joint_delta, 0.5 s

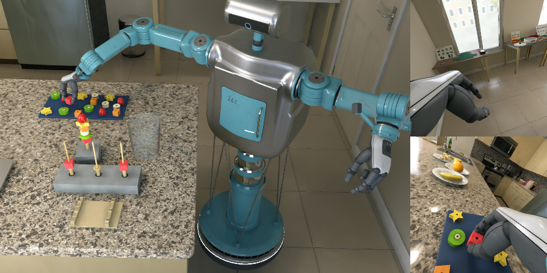R joints 69 92 -71 91 51 -68 102, 434 -675 53, 26 1 -97, 7 -100 0, 22, tips 15 26 125, 22 62 126, 4 64 125. L joints 84 94 -44 104 84 -78 63, 456 509 291, 34 -37 -87, -73 -68 0, 14, tips 15 -27 124, 15 -67 125, 7 -44 74. Torso joints 298. Base. Camera 1266 604 991, -65 -44 -62, -59 81 4

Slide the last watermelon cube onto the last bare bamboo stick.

R583458619553517308415485t501506499i500495499m500497499 L500500500500500500500501t500500500i500501500m500500500 B500500500
